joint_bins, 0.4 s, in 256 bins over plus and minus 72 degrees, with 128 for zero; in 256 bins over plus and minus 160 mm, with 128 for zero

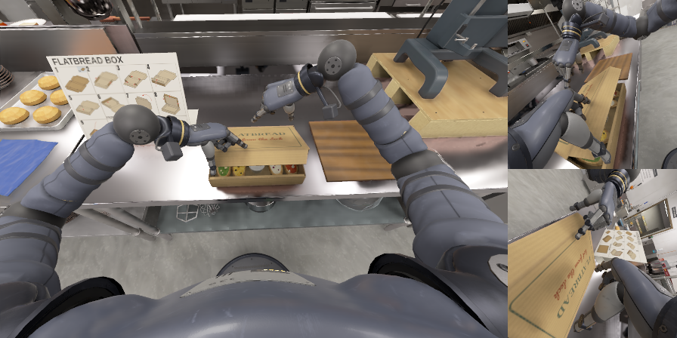R joints 57 34 -41 105 79 -81 -43, 537 -92 173, 33 3 -94, -3 100 2, 72, tips 15 -13 123, 15 106 123, 6 44 74, -10 40 66, -21 39 60. L joints 46 44 -44 129 72 -66 18, 411 44 154, -8 -31 -95, -59 78 -20, 71, tips 15 12 123, 15 -104 124, 6 -43 74, -10 -40 66, -22 -40 59. Torso joints 730. Base. Head -4 57. Camera 120 -4 538, 54 -4 -84, -7 -100 0

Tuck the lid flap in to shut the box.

131 108 118 88 114 142 110 192 128 128 128 128 128 128 128 128 128 128 128 128 128 128 128 132 110 117 127 105 123 145 187 128 128 128 128 128 128 128 128 128 128 128 128 128 128 128 128 128 128 128 128 128
